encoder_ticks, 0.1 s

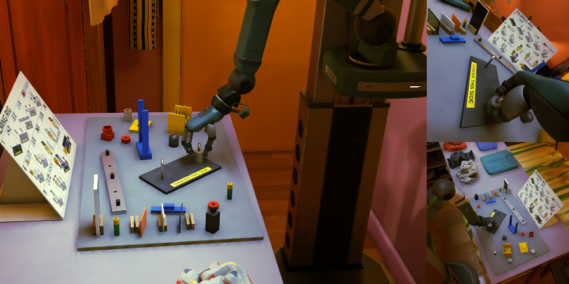R joints 82 48 121 -27 4, 149 -493 54, 5 -2 -100, 9 -100 3, 17, tips 16 30 124, 21 63 125, 4 61 125. Torso joints 715. Base. Camera 1675 -648 885, -88 11 -46, 11 99 4
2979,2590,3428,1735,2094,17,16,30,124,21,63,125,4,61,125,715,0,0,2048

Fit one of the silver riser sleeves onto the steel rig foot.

2991,2593,3420,1740,2086,2,14,50,118,20,49,119,5,56,123,715,0,0,2048
